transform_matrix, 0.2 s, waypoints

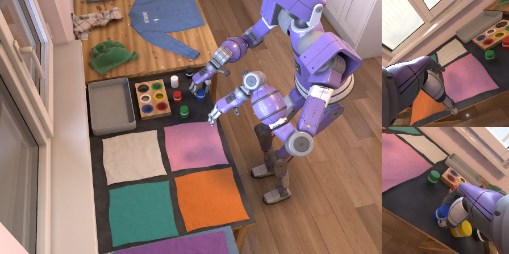R 432 -170 29, 0 0 -100, 100 0 0, 33, tips 15 22 124, 24 69 125, 6 70 125, -10 40 63. L 427 130 181, 0 0 -100, -100 0 0, 96, tips 15 12 123, 21 -106 124, 4 -106 125, -12 -107 122. Base. Camera 840 1077 1392, -17 -60 -78, -96 28 -1
right matrix: 0.000 1.000 0.000 0.432 1.000 0.000 0.000 -0.170 0.000 0.000 -1.000 0.029; gripper: 0.033; thumb: 0.015 0.022 0.124; index: 0.024 0.069 0.125; middle: 0.006 0.070 0.125; ring: -0.010 0.040 0.063
left matrix: 0.001 -1.000 0.000 0.427 -1.000 -0.001 0.000 0.130 0.000 0.000 -1.000 0.181; gripper: 0.096; thumb: 0.015 0.012 0.123; index: 0.021 -0.106 0.124; middle: 0.004 -0.106 0.125; ring: -0.012 -0.107 0.122
base: 0.000 0.000 0.000

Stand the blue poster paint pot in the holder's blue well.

right gripper: 0.019; thumb: 0.015 0.028 0.124; index: 0.024 0.066 0.125; middle: 0.006 0.067 0.125; ring: -0.010 0.040 0.060
